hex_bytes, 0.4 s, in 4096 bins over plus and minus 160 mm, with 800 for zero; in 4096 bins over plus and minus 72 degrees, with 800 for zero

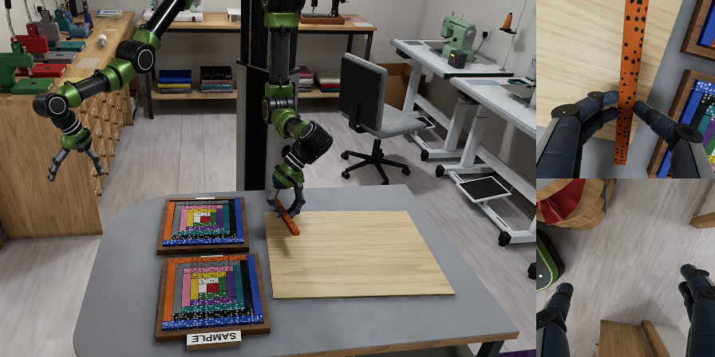R -584 731 1183, -12 98 -17, -80 -19 -57, 126, tips 0 -75 146, 12 74 147, -12 74 147. L 82 739 1023, -2 99 -14, -96 -5 -26, 15, tips 0 17 145, 12 -16 146, -12 -15 146. Base. Camera 828, 2 52 85, 100 -4 0

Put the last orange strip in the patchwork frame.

8048008018008008000008008008008008008008008008009C7B3980B812932BF4FE8800800800800800800800800800800800800
